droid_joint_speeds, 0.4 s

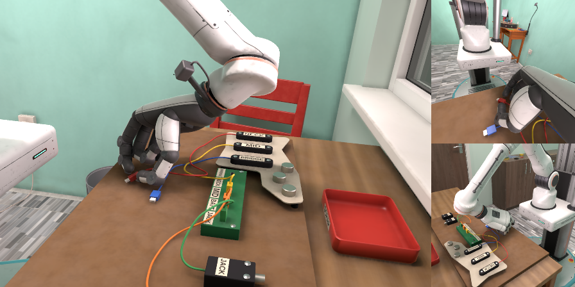R joints -5 35 98 -135 -112 86, 429 27 782, -29 -37 -88, -79 61 1, 9, tips 24 45 155, 25 89 156, 9 61 105, -14 56 92, -30 56 84. Torso joints 397. Base. Camera 645 -515 1106, -12 91 -40, 99 15 6

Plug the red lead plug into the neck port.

[-0.03, 0.01, -0.08, 0.07, -0.09, 0.08, 0.93, 0.000, 0.000, 0.000, 0.000, 0.000, 0.000, 0.000, 0.000, 0.000, 0.000, 0.001, 0.003, 0.000, 0.000, 0.000, 0.000, 0.000, 0.000, 0.000]
